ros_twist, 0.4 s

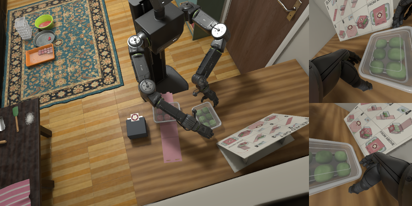R 702 -188 841, -8 16 -98, 88 48 0, 71, tips 13 -2 104, 18 81 106, 3 81 105, -10 82 103, -23 79 90. L 584 -43 841, 8 -15 -99, -88 -48 0, 70, tips 13 2 104, 18 -81 105, 3 -81 105, -11 -81 102, -23 -81 89. Base. Camera 876 -564 2049, -39 19 -90, 60 79 -9

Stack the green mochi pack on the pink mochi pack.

right_twist: {linear: {x: 0.001, y: 0.001, z: -0.002}, angular: {x: 0.00, y: 0.00, z: 0.00}}
right_gripper: {position: 0.067}
right_thumb: {thumb_x: 0.000, thumb_y: 0.008, thumb_z: 0.000}
right_index: {index_x: 0.000, index_y: -0.007, index_z: 0.000}
right_middle: {middle_x: 0.000, middle_y: -0.008, middle_z: 0.000}
right_ring: {ring_x: 0.000, ring_y: -0.003, ring_z: 0.000}
right_little: {little_x: 0.001, little_y: -0.017, little_z: 0.006}
left_twist: {linear: {x: -0.001, y: -0.001, z: -0.003}, angular: {x: 0.00, y: 0.00, z: 0.00}}
left_gripper: {position: 0.066}
left_thumb: {thumb_x: 0.000, thumb_y: -0.013, thumb_z: 0.000}
left_index: {index_x: 0.000, index_y: 0.008, index_z: 0.000}
left_middle: {middle_x: 0.000, middle_y: 0.008, middle_z: 0.000}
left_ring: {ring_x: 0.000, ring_y: 0.006, ring_z: -0.002}
left_little: {little_x: 0.000, little_y: 0.005, little_z: 0.003}
cmd_vel: {linear: {x: 0.000, y: 0.000}, angular: {z: 0.000}}
